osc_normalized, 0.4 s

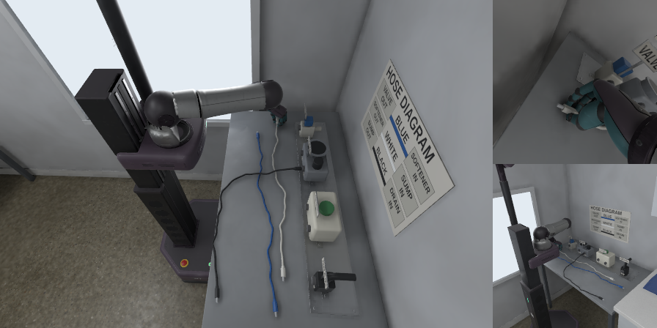R 455 416 15, 0 2 -100, 99 -13 -1, 9, tips 15 31 125, 28 55 125, 4 55 125, -12 53 122, -27 52 110. Base. Camera 365 -591 975, -6 60 -80, 100 5 -4

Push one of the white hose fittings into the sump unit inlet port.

[-0.016, -0.144, 0.178, -0.002, 0.003, -0.220, 1.00, 0.000, 0.000, 0.000, 0.000, 0.000, 0.000, 0.000, 0.000, 0.000, 0.000, 0.000, 0.000, 0.000, -0.007, 0.000, 0.000, 0.000, 0.000]
